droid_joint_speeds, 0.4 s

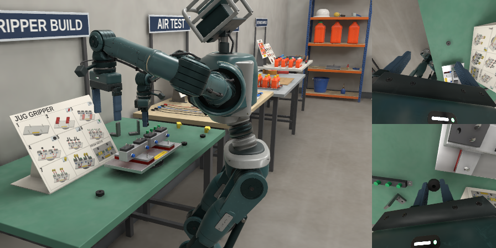R joints 99 55 -108 121 -90 78 -117, 381 -215 117, -2 1 -100, -3 100 1, 29. L joints 144 72 -123 106 -70 104 -103, 381 383 316, 0 0 -100, 71 -71 0, 110. Torso joints 386. Base. Camera 65 1425 578, 7 -96 -27, -100 -8 0

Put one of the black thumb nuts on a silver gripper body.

[-0.07, -0.53, 0.04, -0.06, -0.01, -0.05, -0.66, 1.00, -0.01, 0.01, -0.01, 0.01, -0.01, -0.01, 0.00, 0.00, 0.005, 0.000, 0.000, 0.000]
